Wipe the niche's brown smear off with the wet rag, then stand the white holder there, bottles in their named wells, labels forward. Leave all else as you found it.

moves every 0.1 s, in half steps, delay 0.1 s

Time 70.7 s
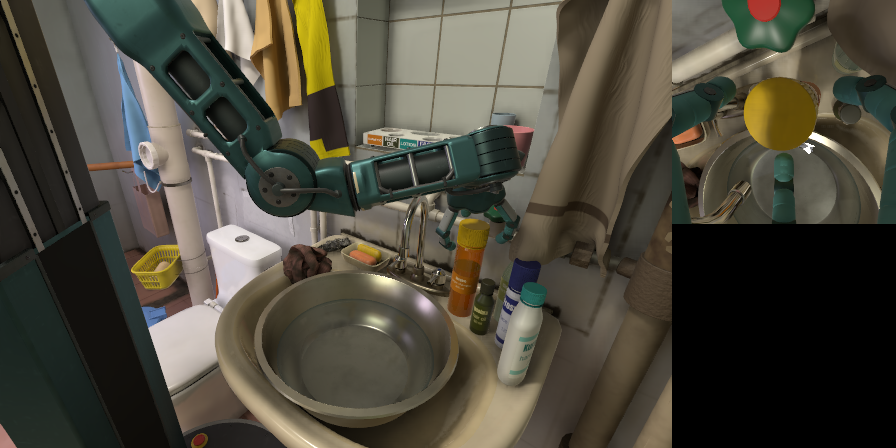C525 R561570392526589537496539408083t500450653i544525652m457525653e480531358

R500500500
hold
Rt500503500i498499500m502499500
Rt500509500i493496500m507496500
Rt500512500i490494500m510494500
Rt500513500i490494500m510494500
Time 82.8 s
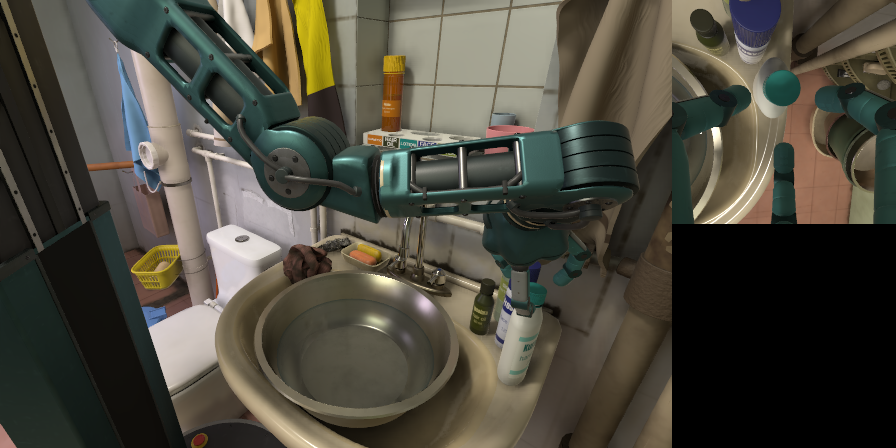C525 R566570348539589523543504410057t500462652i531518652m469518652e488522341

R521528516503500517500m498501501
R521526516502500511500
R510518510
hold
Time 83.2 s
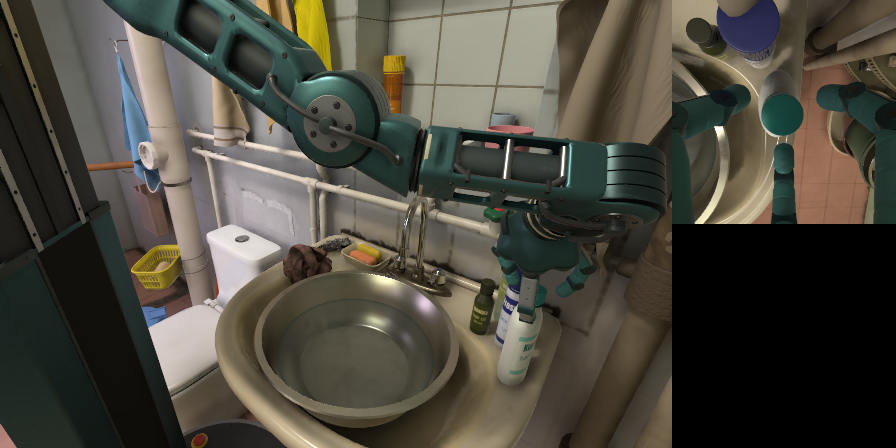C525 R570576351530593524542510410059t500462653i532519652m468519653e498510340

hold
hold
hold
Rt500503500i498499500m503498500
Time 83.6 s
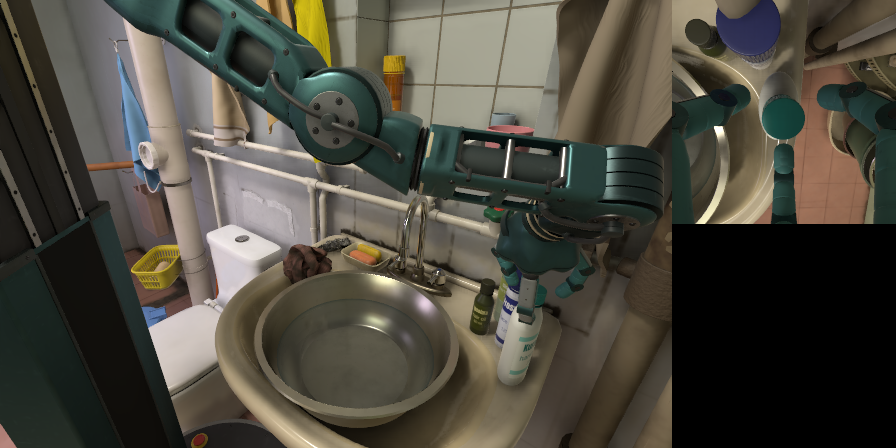C525 R570576351530593524542510410059t500462653i533519652m467519653e499509340

Rt500509500i493496500m508496500
Rt500513500i490494500m511494500
Rt500513500i490494500m511494500
Rt500512500i489494500m511494500
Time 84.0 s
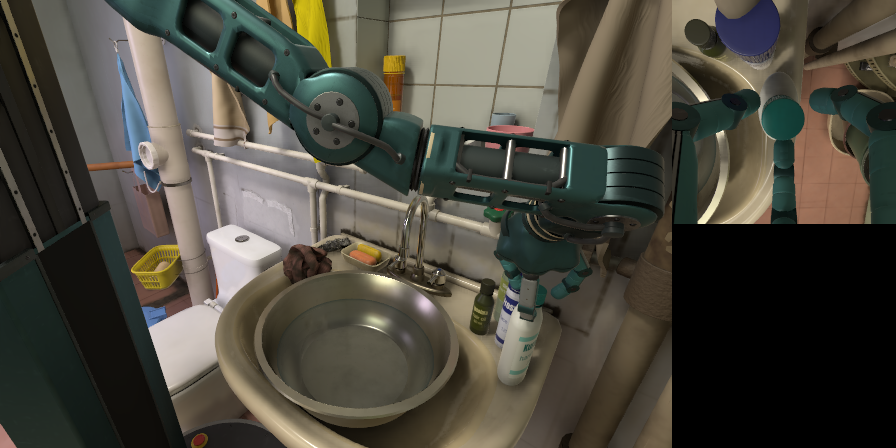C525 R570576351530593524542510410037t500474653i524514653m477513653e499510340

Rt500506500i495497500m505497500
Rt500502499i499499499m501499499
Rt500506497i494496497m506496497
Rt500510495i488493494m512493494
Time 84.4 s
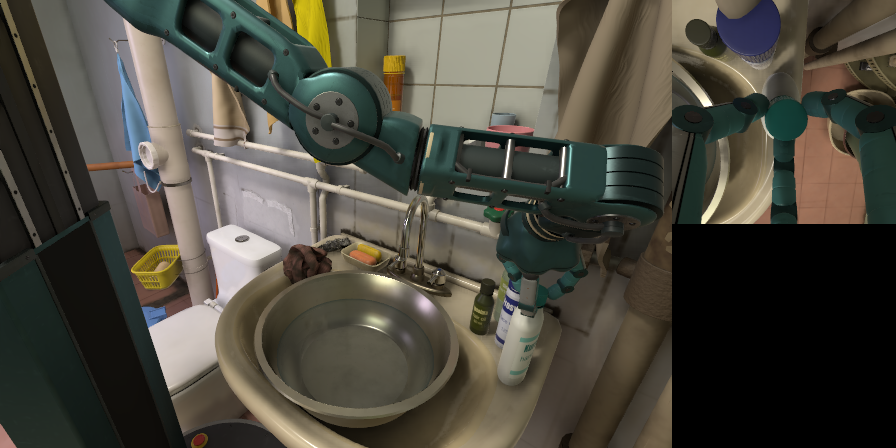C525 R570576351530593524542510410030t500478653i521512653m480512653e499510340

Rt500512495i485491493m515491493
Rt500512495
hold
hold
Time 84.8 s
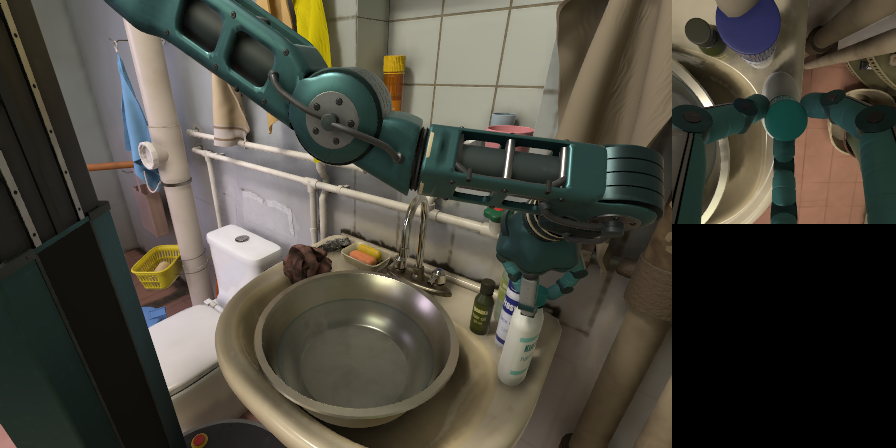C525 R570576351529593523542510410028t500479653i520512652m481511652e499509340

hold
R493484504500500496500
R483466507497500490500
R467462514495504487500
R455464521493508488500
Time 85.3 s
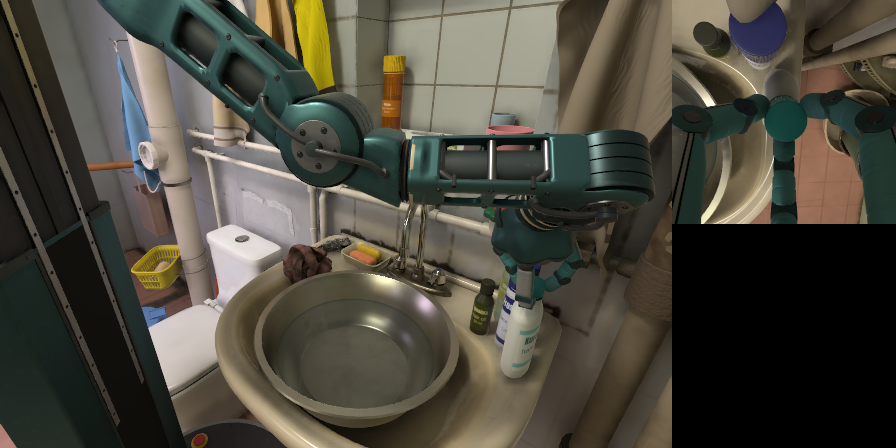C525 R567571353535592521541505409027t500479653i520511652m482511652e491520343

R449468524493512488500
R450472529492520493500
R446478535492528502500
R447482537494532506500
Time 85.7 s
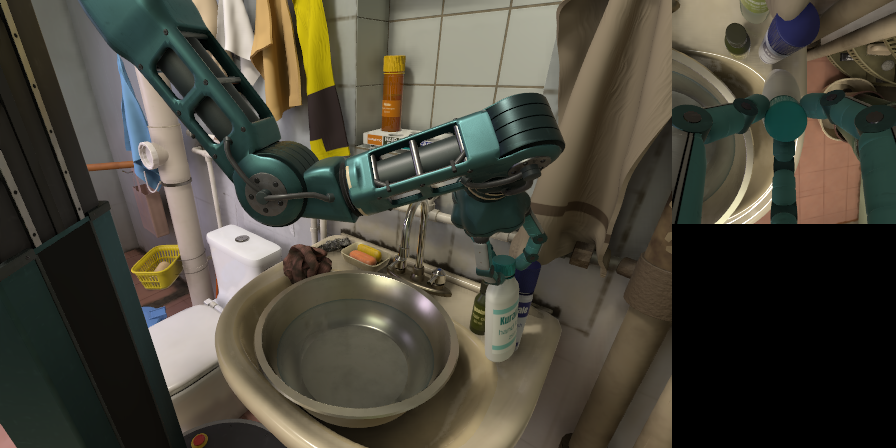C525 R557566358540591512531499405027t500479653i520511652m482511652e479530348

R452484537495534507500
R456484537496534509500
R461486536497534511500
R469488538501536509500
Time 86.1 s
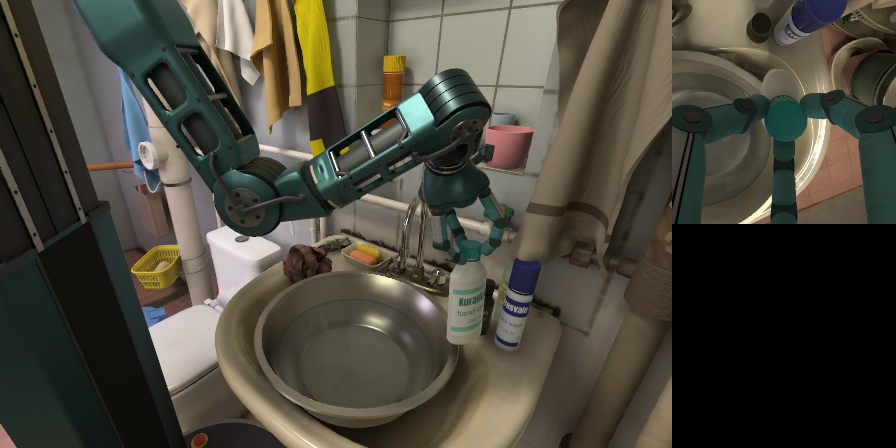C525 R547563365536593499506496400027t500479653i520511652m482511652e470537355

R480490541501536506500
R493490543503536505500
R504492546506534503500
R519492549509534499500
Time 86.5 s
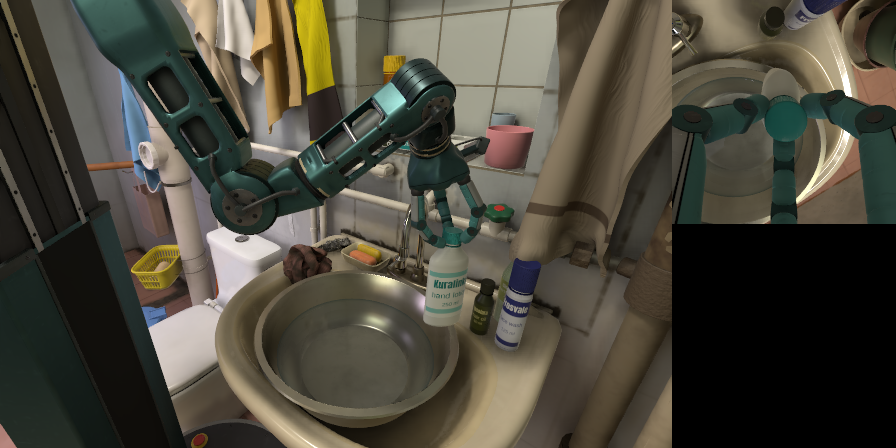C525 R544561375529595491477498403027t500479653i520511652m482511652e466539362

R533494550511532496500
R546502552511530496500
R557512555511528496500i487491494m512492494
R557528548508520498500i487491494m512492494
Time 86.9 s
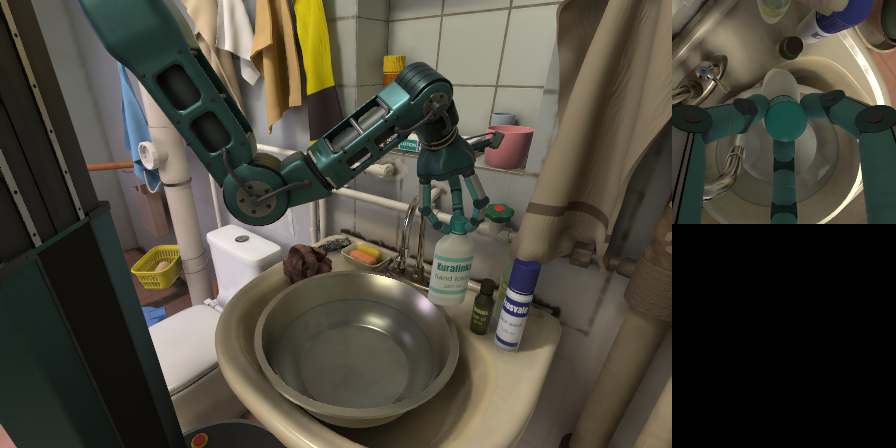C525 R553562386529595492456506411027t500479653i520511652m482511652e470537366

R553544536i487491494m512492494
R537550520501502497500i487491494m512492494
R518546508i487491494m512492494
R503530501i487491494m512492494
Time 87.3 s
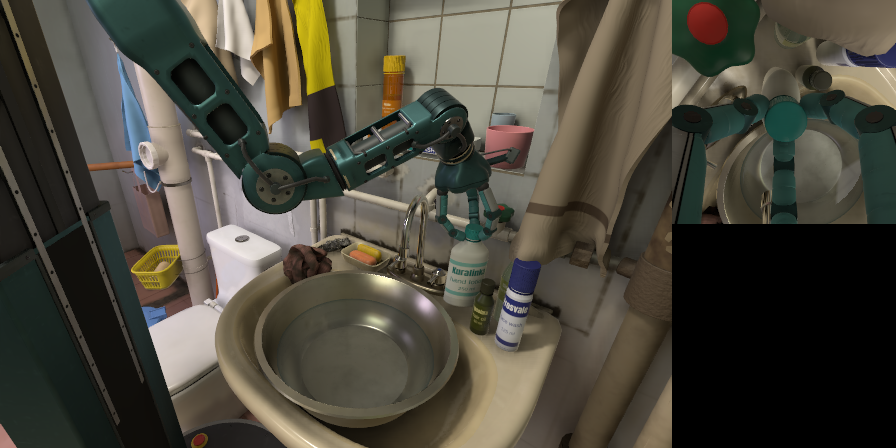C525 R561570392530595492452508413027t500479653i520511652m482511652e473535369

Ri488491494m512492494
Ri488491494m512492494
Ri488491493m512491493
Ri488491493m512491493
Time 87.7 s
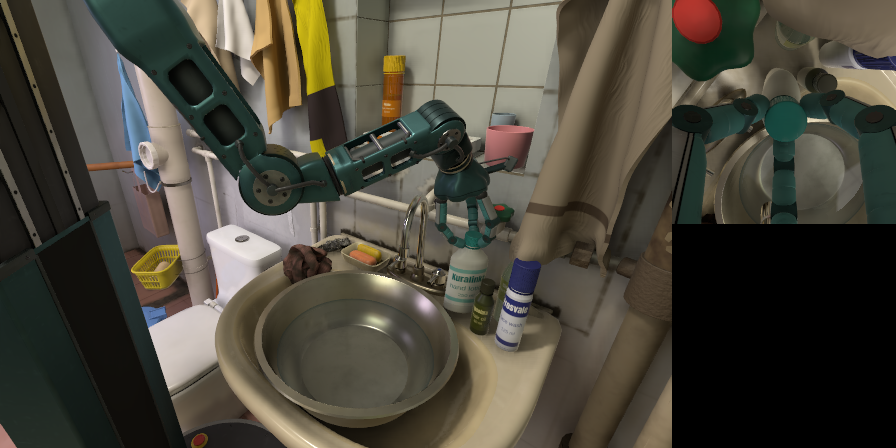C525 R561573392530595492452508412027t500479653i520511652m482511652e472535369

Ri488491494m512491494
R500500500i488491494m512491494
R498510501i488491494m512491494
R499520503i488491494m512491493
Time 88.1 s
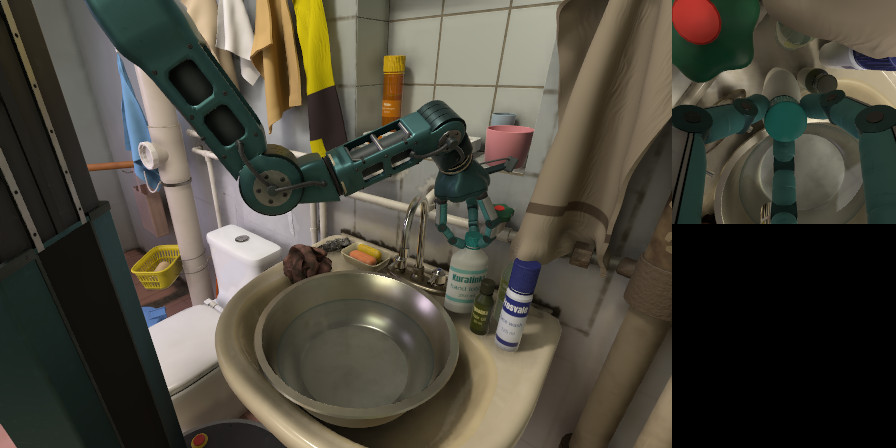C525 R561574392530595492452508412027t500479653i520511652m482511652e472536369

R499516503i488491494m512491493
Ri488491494m512491493
R498500501i488491494m512491494
Ri488491494m512491494
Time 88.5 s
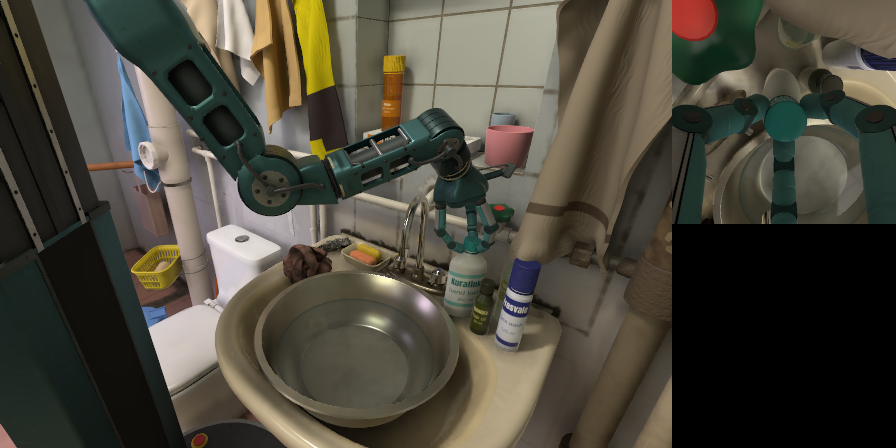C525 R561576392530595492452508412027t500479653i520511652m482511652e472536369

Ri488491494m512491494
Ri488490494m512491494
Rt500507497i493495497m507495497
Rt500501500i499499500m501499500
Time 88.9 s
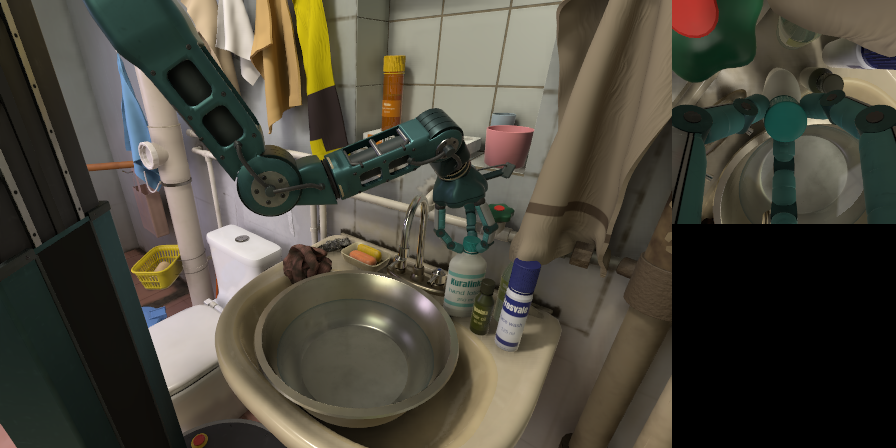C525 R561576392530595493452508412027t500479653i520511652m481511652e472536369

Rt500499500i501500500m499500500
Rt500498500i501501500m499501500
R502502499t500498499i502501499m498501499
Rt500498500i502501500
Rt500492500i507504500m493504500
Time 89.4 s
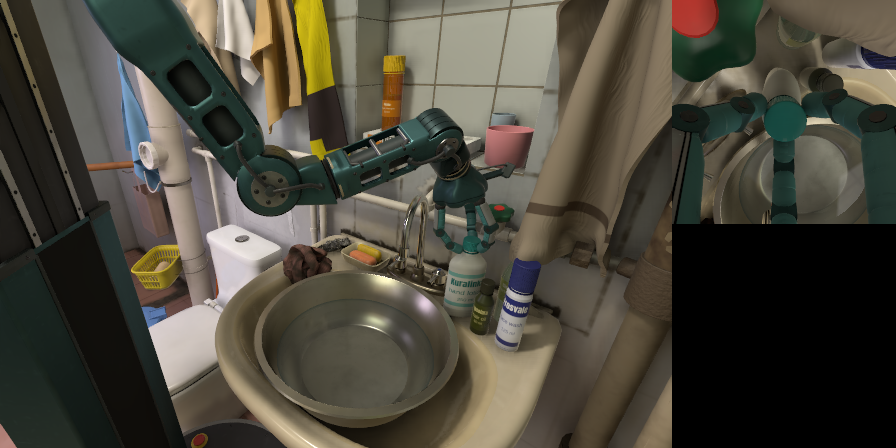C525 R561576392530595493452508412032t500476653i522512652m480512653e472536369

Rt500490500i508505500m491505500
Ri506503500
hold
Rt500499500
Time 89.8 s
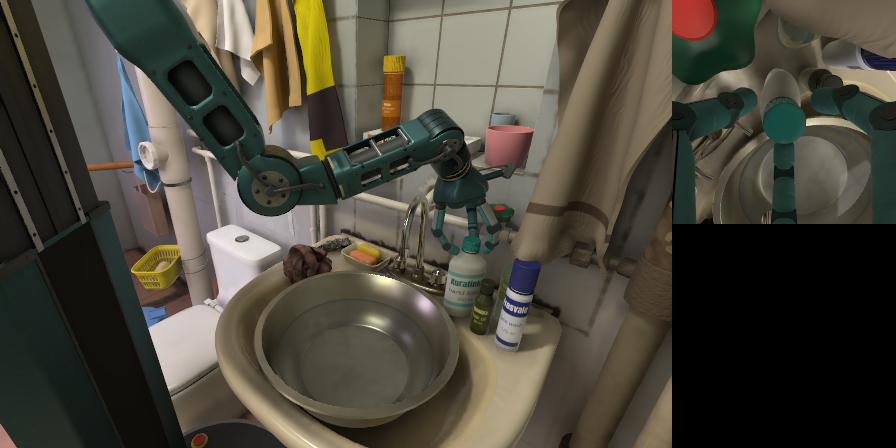C525 R561576392530595493452508412050t500467653i529517652m472516652e472536369

hold
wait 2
R484482500t500496500i504502500m496502500
R469464499500498500500
R465454499502490499500
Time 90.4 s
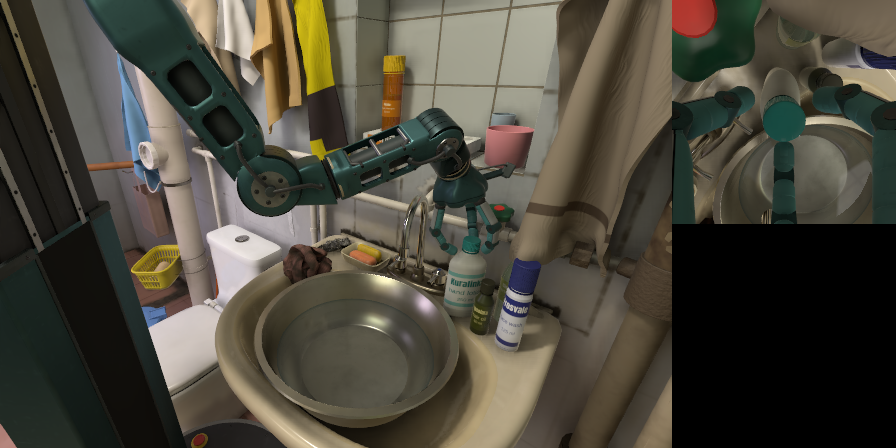C525 R560575392530595493452508412053t500465653i530517652m470518652e471536369

R468458497503480498500
R482470492507474496500
R495486487507468496500
R504496484507466496500
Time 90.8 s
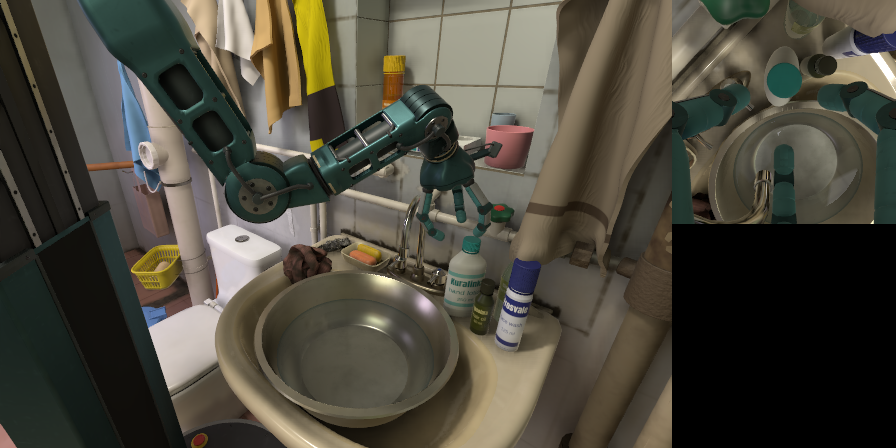C525 R554566392533594499464512407060t500462653i533519652m467519652e468538366

R507498484508466498500
R507498484508466498500
R507498484509466495500
R505498485509466495500
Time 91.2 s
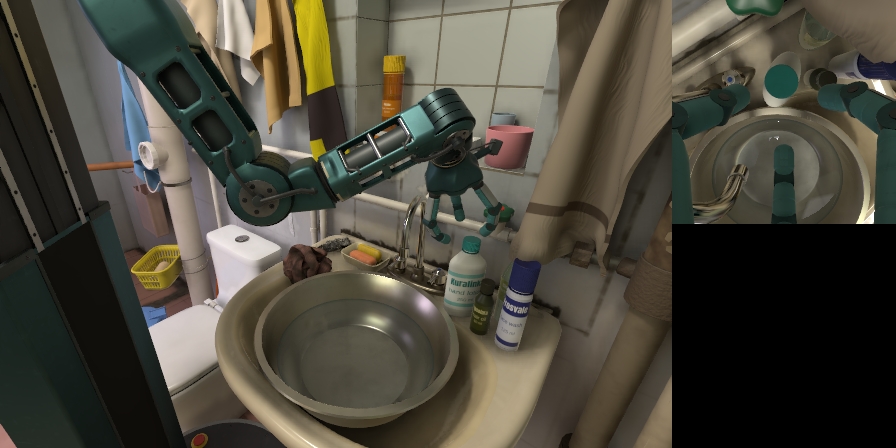C525 R555566389534593512488517402060t500462653i533519652m467519652e471537362

R505498485507466496500
R508498486507466496500
R507498484509466495500
R507498484509466495500
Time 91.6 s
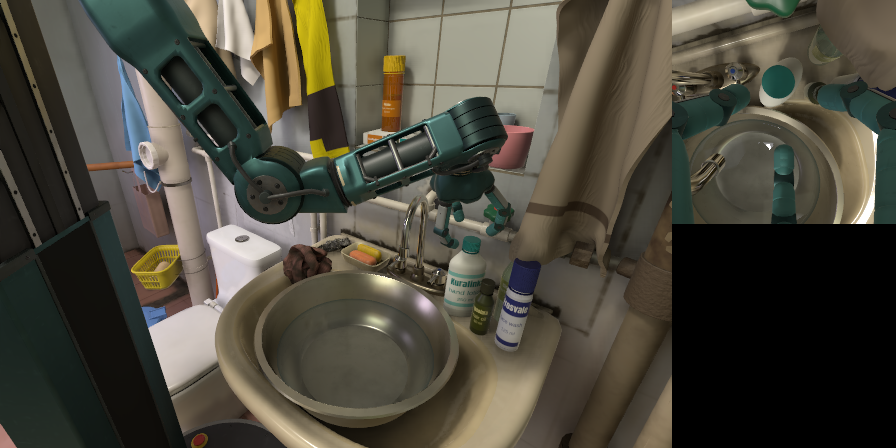C525 R557565386532590528517524404060t500462653i533519652m467519652e478533357

R507498484507466496500
R508498486507468496500
R506498487505472497500
R504500491505476497500
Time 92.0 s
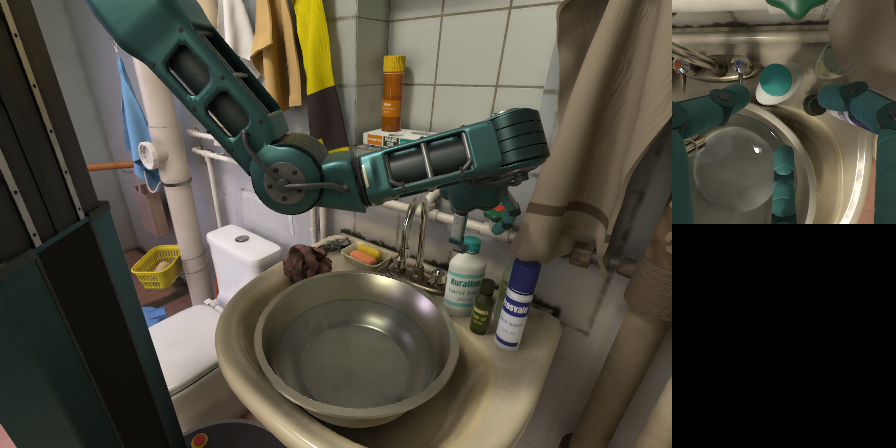C525 R558565383527587540540528413060t500462653i533519652m466519652e485527353

R503500494503484498500
R502500496502492499500
hold
hold
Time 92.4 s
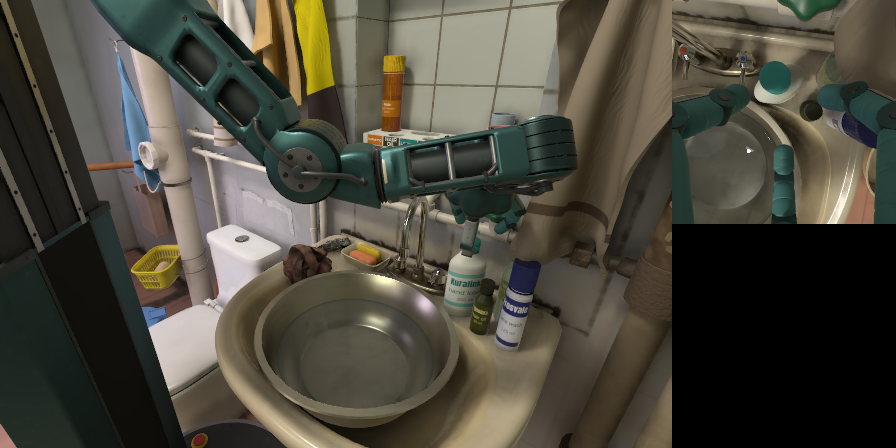C525 R559565382524586545549529418060t500462653i533519652m466519652e488524352

R502514512498500504500
R507530524496500509500
R512540532496500514500
R513542534498500513500
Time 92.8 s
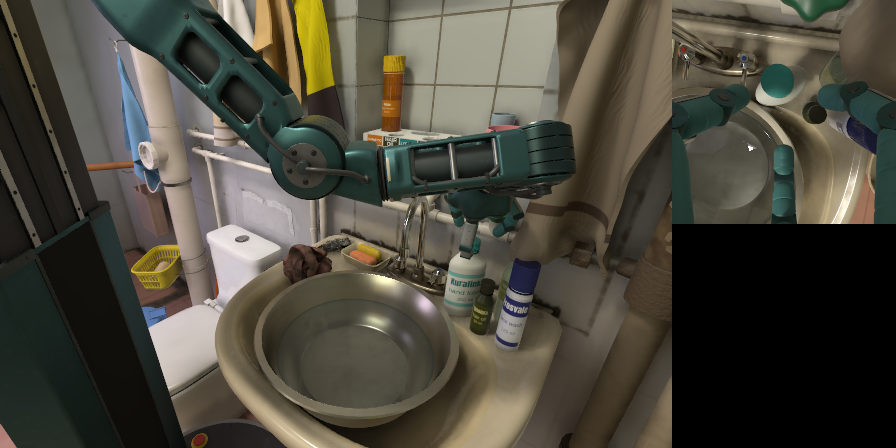C525 R559568384521587544548530418060t500462653i533519652m466519652e490523353

R511538531498500508500
R507530524499500505500
R504516511
hold
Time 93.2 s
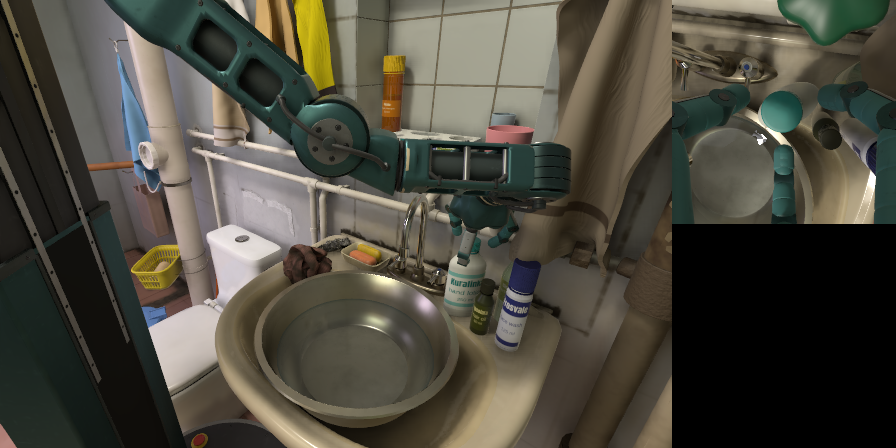C525 R561576390515589542546532417060t500462653i533519652m466519652e496517356

R500500500
hold
Rt500503500i498499500m502499500
Rt500509500i493496500m507496500
Rt500512500i490494500m510494500
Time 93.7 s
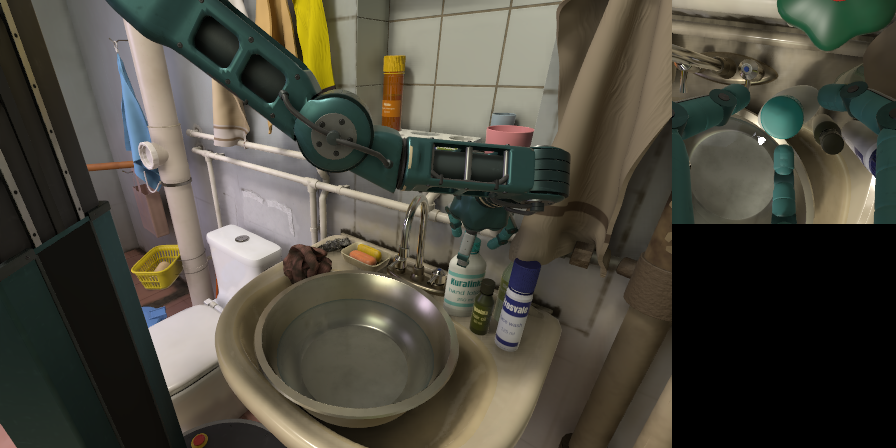C525 R561576391515589543546532417060t500462653i533519652m467519652e497516356

Rt500512500i490494500m510494500
Rt500512500i490494500m510494500
Rt500506500i494497500m509495500
Rt500501500i501500500m504497500
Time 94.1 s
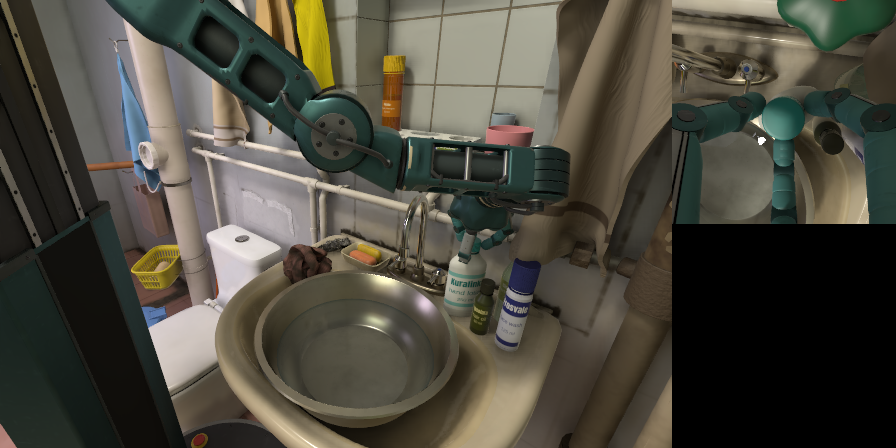C525 R561576391515589543546532417031t500478653i521512653m479512653e497516356

Rt500504499i497498499m502499499
Rt500508496i491495496m506497496
Rt500511496i488493495m509495495
hold
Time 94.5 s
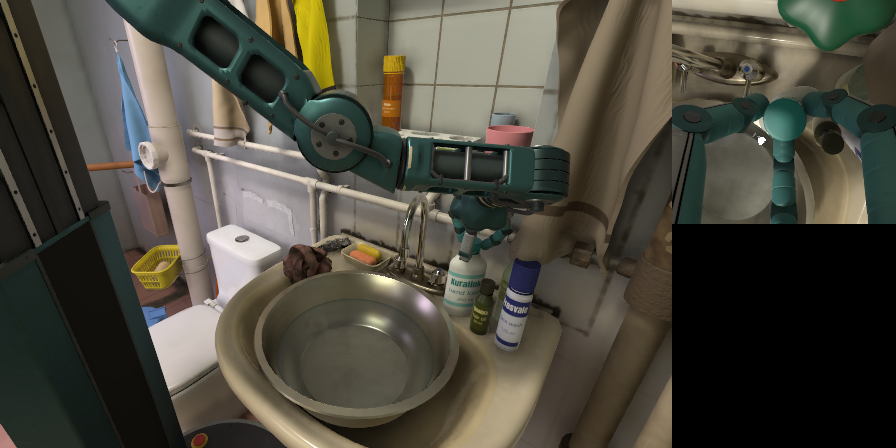C525 R561576391515589543546532417029t500478653i521512653m480511653e497516356

hold
R495476503500500496500m510495496
R485452506500500493500
R472434511500500488500
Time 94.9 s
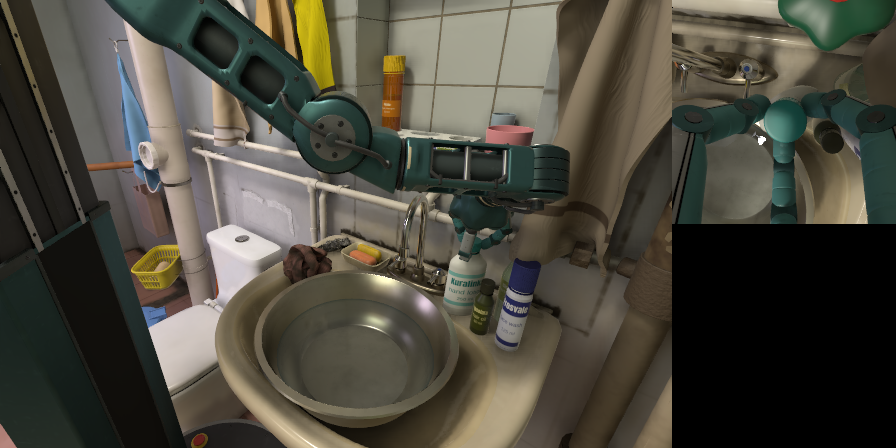C525 R561573391516589542547531417028t500479653i521512652m481511652e493520357

R463426512500500484500
R458416515502502480500t500510496i487492494m512494495
R456406516505504481500t500511495i486491493m513493494
R461400516511506482500t500512495i485491493m514492494
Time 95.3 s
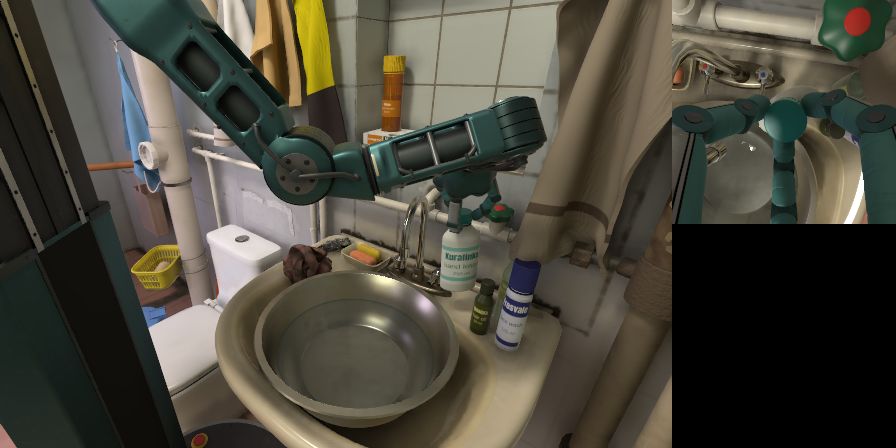C525 R554560394525587542549526417028t500479653i521512652m481511652e484528358

R467396514516508484500
R470394512520510486500
R472392511523510487500m514493493
R472394511524510489500
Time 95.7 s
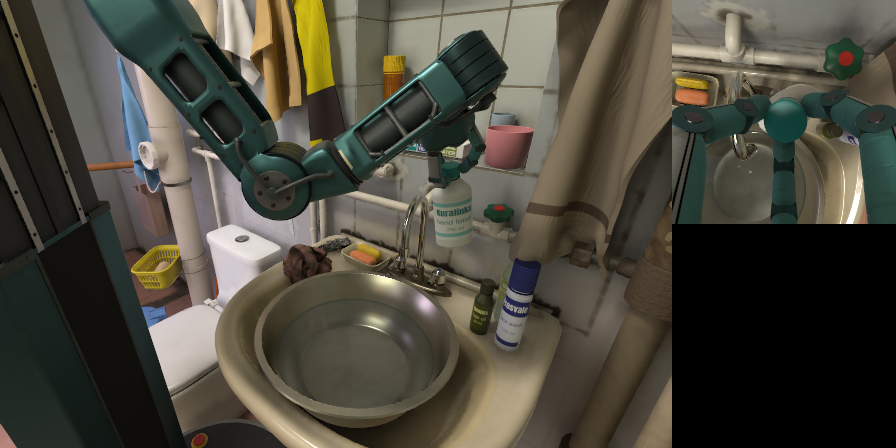C525 R546535397539578549546530417028t500479653i520512652m481511652e477533357

R473394513524510489500
R473394518522512490500
R473396522521514493500
R474402538519516496500
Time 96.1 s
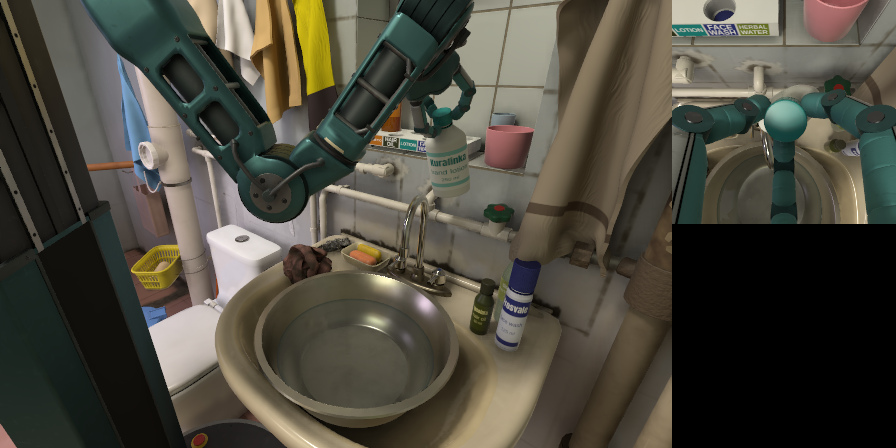C525 R541515400548567556542539418028t500479653i520512652m481511652e477533357

R476410555513516502500
R481424575502518508500
R485442591496520516500
R489458601491522521500
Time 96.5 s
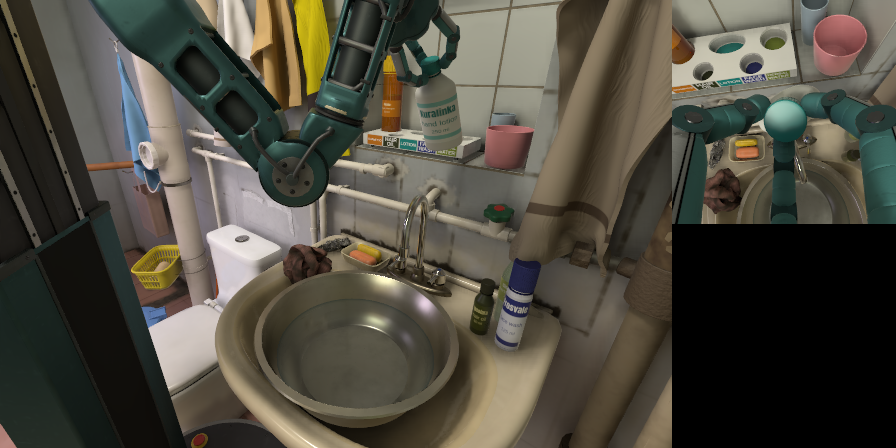C525 R537496411554564555532546417028t500479653i520512652m481511652e484528363

R492474603489522525500
R494484602485520527500
R496488601485518527500
R499490599484518525500
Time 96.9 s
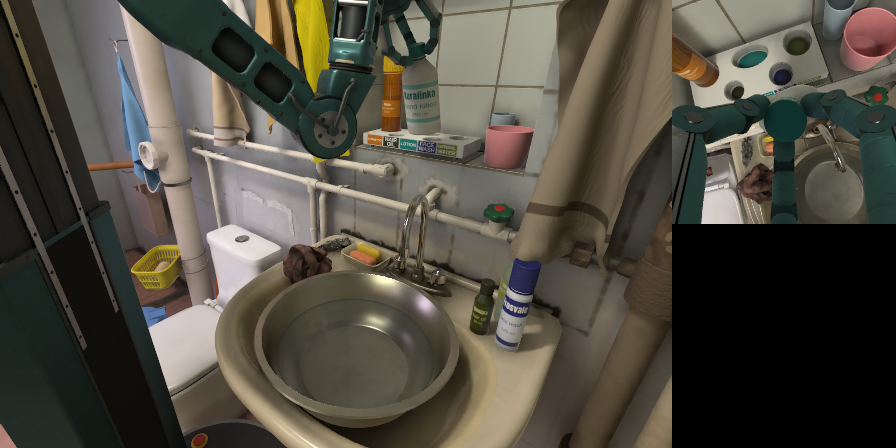C525 R535490435547579539507541409028t500479653i520512652m481511652e492514391

R504492599483518526500
R519496597486516524500
R537502589489512518500m514493494
R558508573493508511500m514494494
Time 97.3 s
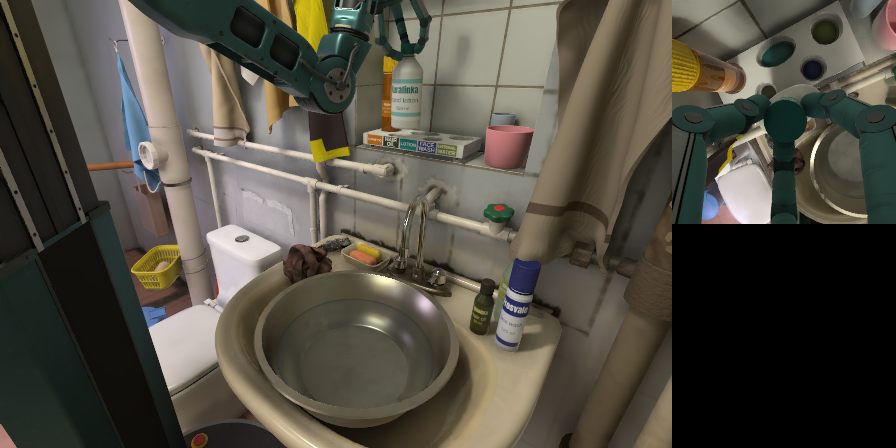C525 R536489453536590526491531405028t500479653i520512652m481511652e491503405

R571512556m514494494
R571514540m514494493
R559512526502500499500m514494493
R538508515m514494493
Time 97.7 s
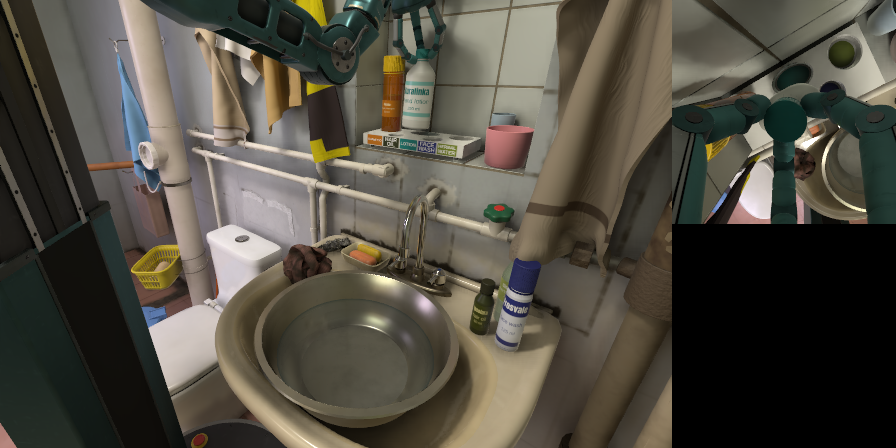C525 R548492467532593521486527405028t500480653i520512652m481511652e493493411

R517504506m514494494
Rm514494494
R501498497m514494494
Rm514494493
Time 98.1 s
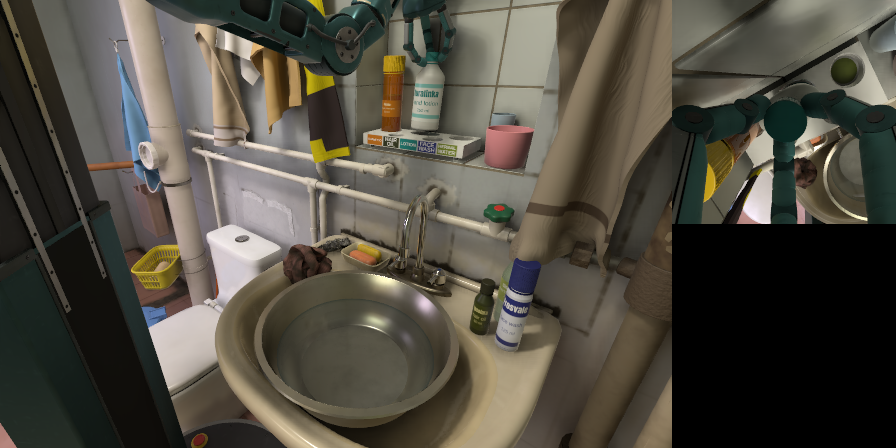C525 R553493469532592521486527405028t500479653i520512652m481511652e495490410

Rm514494493
Rm514494493
R501498497m514494494
Rm514494494
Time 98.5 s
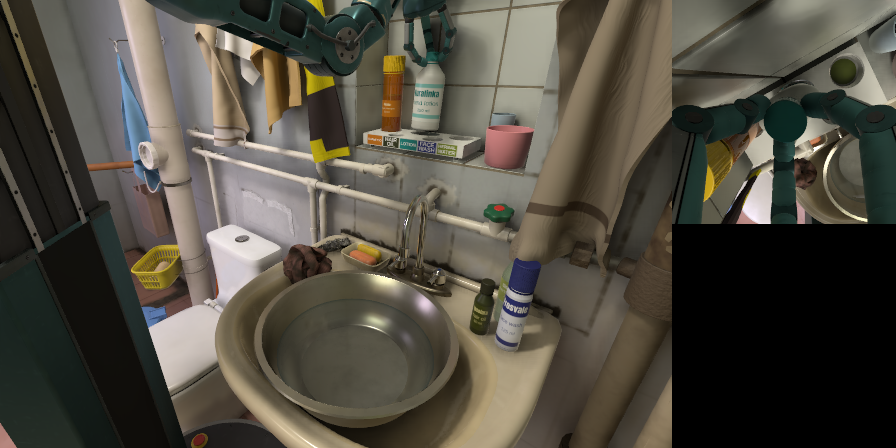C525 R553493469532592522486527405028t500479653i520512652m481511652e495490410

Rm514494494
Rm514494493
Rm514494493
Rm514494493
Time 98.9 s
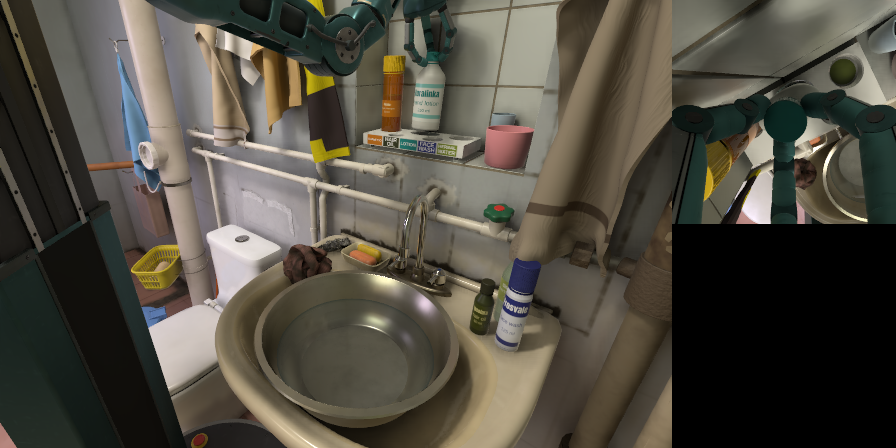C525 R554493469532592522486527405028t500479653i520512652m481511652e495490410

Rm514494494
R498508501499500498500m514494494
R498518504498498497500m514494494
R498526504498498497500m514494493
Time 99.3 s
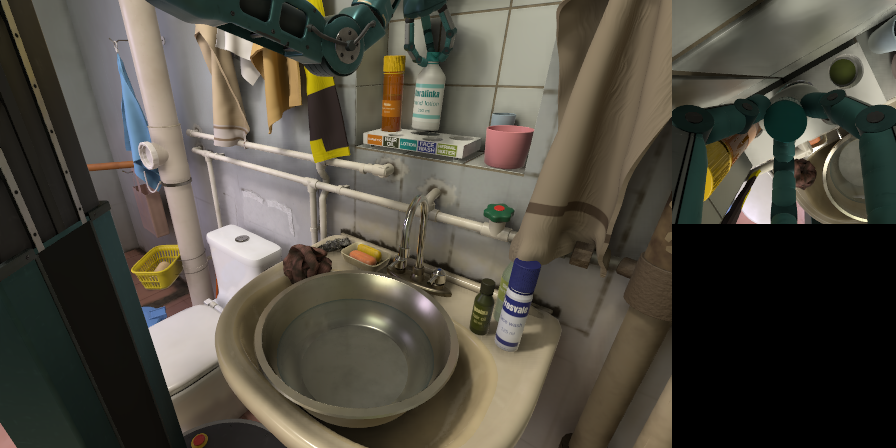C525 R553494469533592521486527405028t500479653i520512652m481511652e494492410

R498528501m514494493
R497528499m514494493
R499526498m514494494
R499516498m514495494
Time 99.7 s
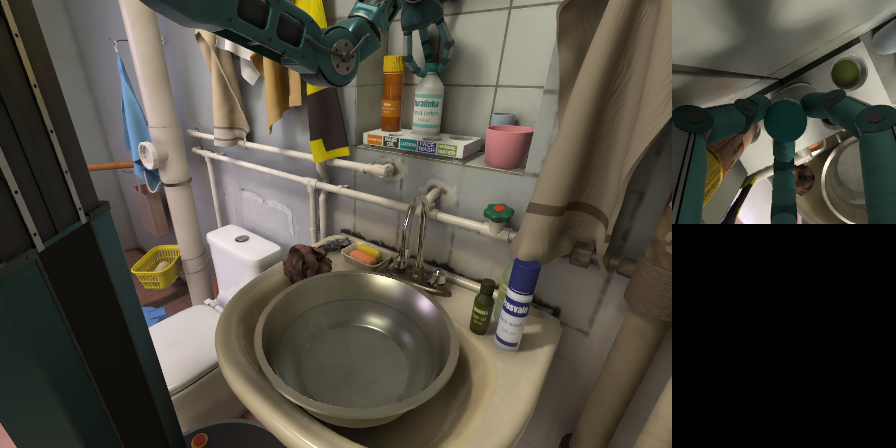C525 R553500469533592521487526404028t500479653i520512652m481511652e493496409

Rm514495494
Ri485491493m514495494
Rm514495493
Rm514495493
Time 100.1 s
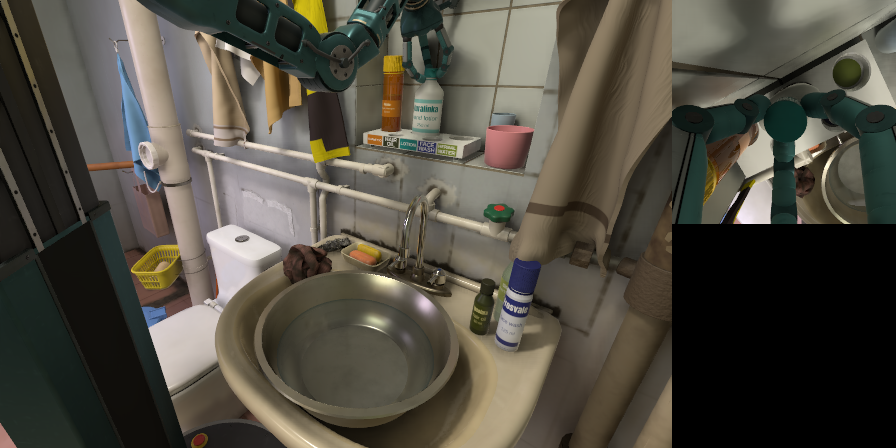C525 R553502469534592521487526404028t500480653i520512652m481511652e492497409

Rm514495493
R498500501m514495494
Rm514495494
Rm514495494
Rm514495494
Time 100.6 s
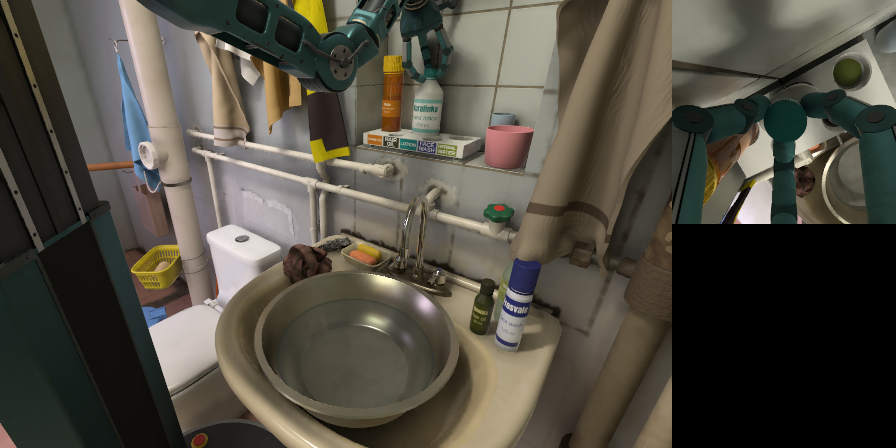C525 R553502469534592521487526404028t500479653i520512652m481511652e492497409

Rm514495494
Rm514495494
Rt500506497i492495496m508497497
Rt500501500i499499500m501500500
Rt500499500i501500500m499500500
Rt500499500i501501500m499501500
Rt500498500i501501500m498501500
Rt500498500i502501500m498501500
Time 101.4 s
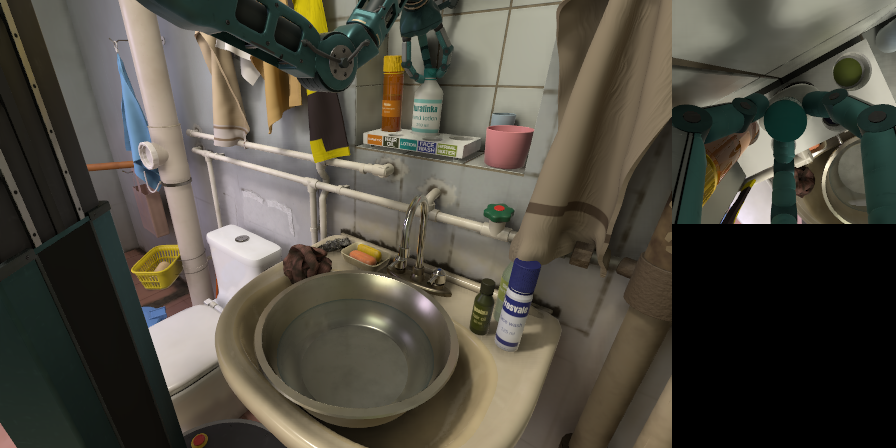C525 R553502469534592521487526404031t500478653i522513653m479512653e492497409

Rt500491500i507504500m493504500
Rt500489500i508505500m491505500
Ri505503500m493504500
R500500500
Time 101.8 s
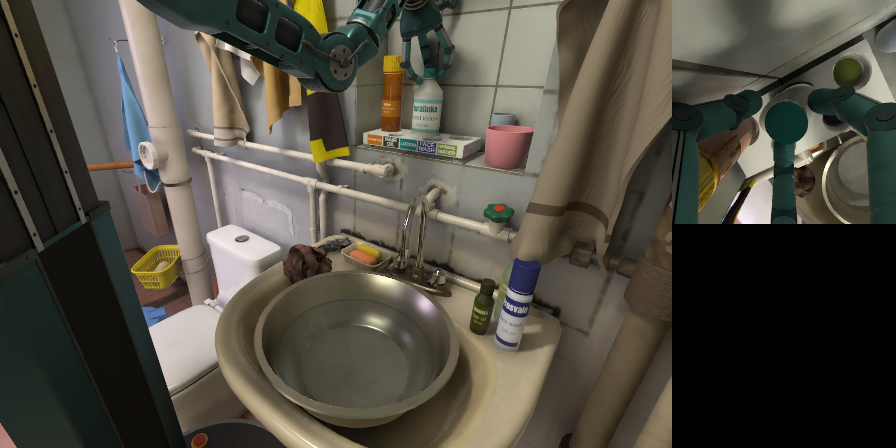C525 R553502469534592521487526404045t500470653i528516653m474515653e492497409

hold
hold
Rt500500499
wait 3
R487480494t500497500i502501500m498501500
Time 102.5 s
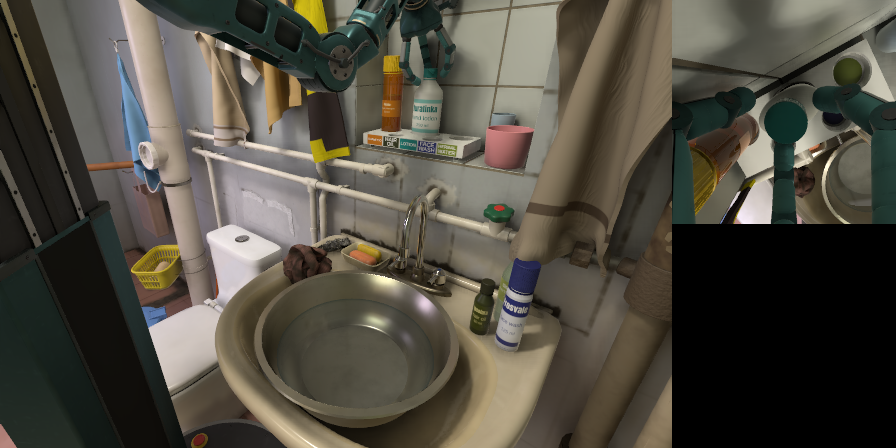C525 R553502469534592521487527404052t500466652i529517653m470517653e492497409

R473460481t500490500i507504500m494504500
R460446466501500497500t500486500i511507500m489506500
R455448450500500493500t500487500i512507499m488507500
R466486429500500484500
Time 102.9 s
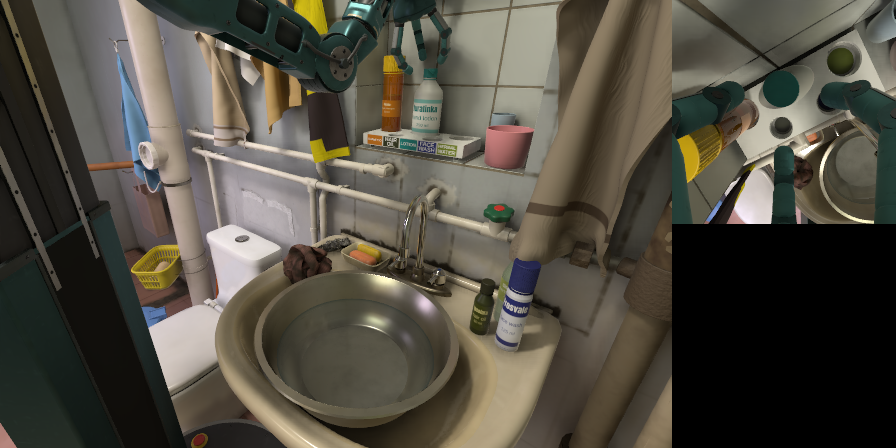C525 R546492463536591522488528405075t500453652i539523653m461523653e492498409

R485530414501500474500
R500560408502500471500i502501500
R507568411503498468500
R508570413501498469500
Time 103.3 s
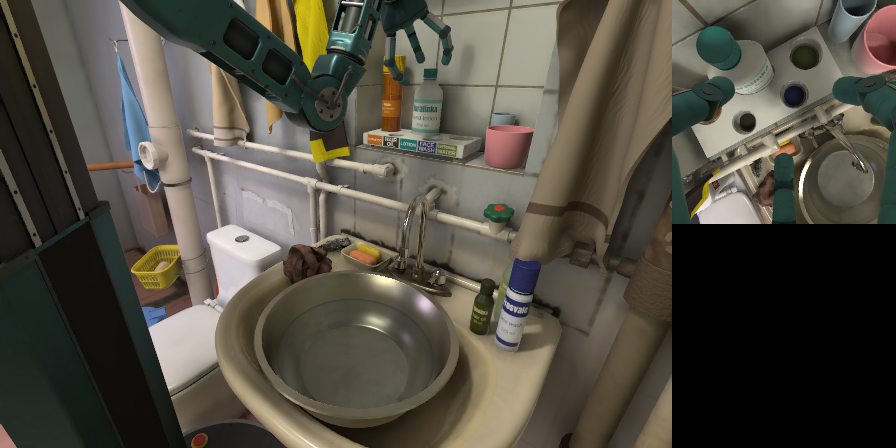C525 R544499447551582523493531405084t500450652i543525652m457525653e488512401

R506570414501500469500
R504570415501500469500
R504572415499498470500
R505572416498498473500
